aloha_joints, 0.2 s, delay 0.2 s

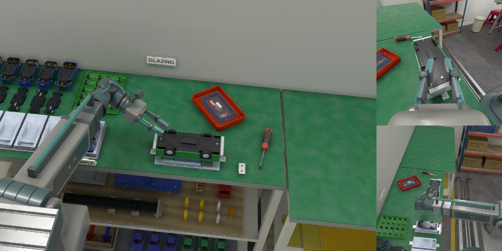R joints 10 81 42 42 -70 -98 -78, 497 -298 131, -35 -88 -31, -93 37 0, 22. Torso joints 599. Base. Camera -562 -425 1337, 67 2 -74, 9 -99 5
[0.182, 1.408, 0.042, 0.042, -1.228, -1.705, -1.355, 0.23, 0.599, 0.000, 0.000, 0.000]

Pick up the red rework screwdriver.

[0.385, 1.561, 0.074, 0.074, -0.905, -1.691, -1.466, 0.23, 0.599, 0.000, 0.000, 0.000]
